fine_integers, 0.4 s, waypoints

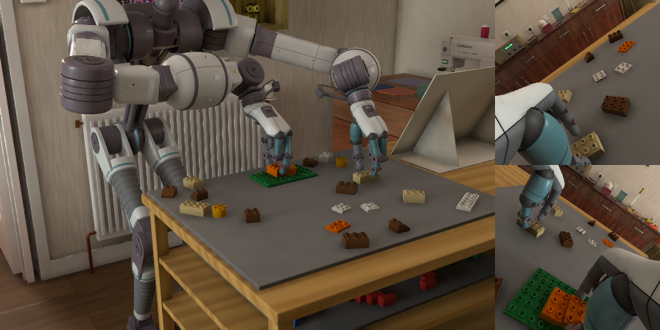R 627 43 45, 0 1 -100, 99 -10 0, 25, tips 21 26 153, 23 87 154, 9 56 79. L 795 210 47, 0 0 -100, -98 18 0, 22, tips 22 -29 153, 22 -88 154, 8 -54 93. Base. Camera 1788 -887 546, -77 55 -32, 59 81 -2
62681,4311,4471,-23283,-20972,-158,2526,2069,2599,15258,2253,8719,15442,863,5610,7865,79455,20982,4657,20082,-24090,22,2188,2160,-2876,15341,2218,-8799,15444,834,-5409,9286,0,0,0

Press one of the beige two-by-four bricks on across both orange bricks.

62567,4276,4061,-23265,-20961,3,990,2403,5145,14677,2651,6149,14763,865,5621,7867,79643,21098,3657,20077,-24074,9,2217,2170,-2841,15348,2180,-8825,15443,828,-5408,9295,2,6,1
